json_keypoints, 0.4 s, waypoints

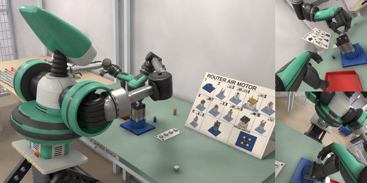R 450 -14 156, 0 -2 -100, -98 20 0, 17, tips 15 30 124, 24 62 126, 7 63 125, -10 40 66, -22 39 60. L 567 144 121, 15 -31 -94, -37 86 -34, 68, tips 15 -5 125, 24 -88 125, 6 -88 125, -10 -40 66, -22 -39 60. Base. Camera -512 -1039 722, 64 68 -34, 73 -68 1
{"right": {"points": [450.4, -11.9, 276.0, 468.3, -17.5, 156.0, 431.6, -10.0, 156.1], "thumb": [14.6, 29.8, 124.3], "index": [24.0, 61.9, 125.6], "middle": [6.6, 62.5, 125.4], "ring": [-9.8, 40.3, 66.2], "little": [-21.5, 38.8, 59.5]}, "left": {"points": [549.3, 181.6, 233.9, 550.9, 182.4, 106.1, 583.1, 106.2, 136.3], "thumb": [14.6, -5.2, 124.6], "index": [24.2, -88.2, 125.4], "middle": [6.1, -88.2, 125.5], "ring": [-9.9, -40.1, 65.9], "little": [-21.6, -39.0, 59.8]}, "base": [0.0, 0.0, 0.000]}

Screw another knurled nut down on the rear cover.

{"right": {"points": [449.9, -12.9, 275.3, 458.6, -19.9, 155.4, 441.9, -8.9, 155.2], "thumb": [15.9, 43.0, 120.0], "index": [22.5, 56.2, 123.1], "middle": [6.4, 57.4, 122.6], "ring": [-9.9, 40.3, 63.2], "little": [-20.4, 38.9, 56.1]}, "left": {"points": [549.4, 181.3, 233.9, 551.0, 182.2, 106.1, 583.2, 106.0, 136.4], "thumb": [14.7, -4.4, 124.6], "index": [24.2, -88.3, 125.4], "middle": [6.1, -88.4, 125.5], "ring": [-9.9, -40.2, 66.0], "little": [-21.4, -39.0, 59.8]}}
